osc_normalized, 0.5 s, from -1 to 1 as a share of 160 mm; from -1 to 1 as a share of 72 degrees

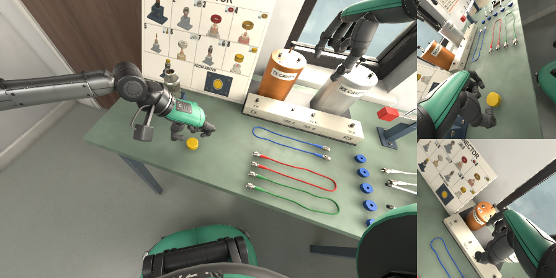R 456 -336 228, 1 1 -100, 100 -9 1, 45, tips 15 6 124, 15 87 125, 6 44 74, -10 40 66, -22 39 59. L 428 -29 33, 0 0 -100, -1 100 0, 28, tips 16 -17 107, 16 -77 108, 6 -43 74, -10 -40 66, -21 -39 60. Base. Camera 183 -15 419, 52 -13 -84, -17 -98 4

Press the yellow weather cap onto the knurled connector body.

[0.000, 0.000, 0.000, 0.000, 0.000, 0.000, 0.07, 0.000, 0.000, 0.000, 0.000, 0.000, 0.000, 0.000, 0.000, 0.000, 0.000, 0.000, 0.000, 0.000, 0.000, 0.000, -0.018, 0.020, -0.125, 0.000, 0.000, 0.000, 0.40, 0.000, 0.000, 0.000, 0.000, 0.000, 0.000, 0.000, 0.000, 0.000, 0.000, 0.000, 0.000, 0.000, 0.000, 0.000, 0.000, 0.000, 0.000]
